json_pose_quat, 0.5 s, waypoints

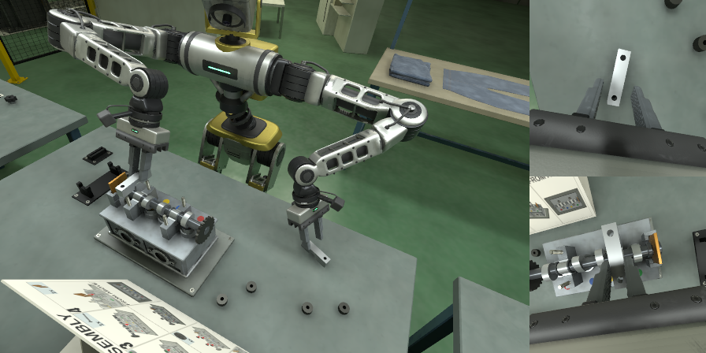R 461 -4 210, 41 0 -91, -1 -100 0, 20. L 309 419 49, 15 38 -91, 92 -38 -1, 41. Base. Camera 788 447 681, -68 -27 -68, -44 89 9
{"right": {"position": [0.461, -0.004, 0.210], "rotation": [0.001, 0.978, -0.005, 0.207], "gripper": 0.020}, "left": {"position": [0.309, 0.419, 0.049], "rotation": [0.118, -0.814, -0.543, -0.171], "gripper": 0.041}, "base": [0.000, 0.000, 0.000]}

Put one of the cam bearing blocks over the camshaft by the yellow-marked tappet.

{"right": {"position": [0.460, -0.002, 0.204], "gripper": 0.000}}
